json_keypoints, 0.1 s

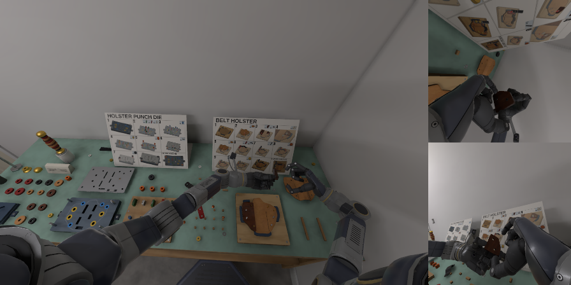R 454 -271 189, 21 90 -38, 86 1 51, 35, tips 15 13 111, 15 81 112, 6 43 74, -10 40 66, -21 38 58. L 462 -247 175, -26 -84 47, -40 54 74, 26, tips 16 -19 107, 16 -75 107, 6 -45 63, -10 -43 56, -22 -42 51. Base. Head 3 48. Camera 113 2 768, 67 4 -74, 5 -100 0
{"right": {"points": [429.4, -379.0, 233.9, 430.5, -271.0, 174.8, 477.7, -270.2, 202.5], "thumb": [15.0, 12.8, 110.8], "index": [15.0, 81.4, 111.7], "middle": [6.4, 43.4, 74.2], "ring": [-9.6, 40.4, 66.1], "little": [-21.3, 38.2, 58.4]}, "left": {"points": [492.9, -146.2, 118.4, 452.2, -234.6, 192.2, 470.9, -259.7, 158.1], "thumb": [15.9, -18.7, 106.6], "index": [16.5, -74.9, 107.1], "middle": [6.1, -45.1, 62.5], "ring": [-10.4, -43.1, 55.6], "little": [-22.1, -42.0, 50.8]}, "base": [0.0, 0.0, 0.000], "head": [0.052, 0.838]}

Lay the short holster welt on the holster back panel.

{"right": {"points": [406.5, -396.2, 262.8, 402.5, -307.0, 178.0, 450.9, -298.7, 202.2], "thumb": [14.5, 13.2, 110.2], "index": [15.1, 81.2, 111.1], "middle": [6.5, 43.5, 74.4], "ring": [-9.7, 40.6, 66.4], "little": [-21.1, 38.6, 58.7]}, "left": {"points": [492.7, -145.1, 119.4, 453.9, -238.8, 185.3, 466.6, -255.1, 162.4], "thumb": [16.8, -24.5, 105.0], "index": [17.2, -69.0, 105.8], "middle": [6.1, -44.3, 63.2], "ring": [-10.2, -42.5, 55.7], "little": [-21.5, -41.1, 51.6]}, "base": [0.1, 0.0, 0.000], "head": [0.054, 0.838]}
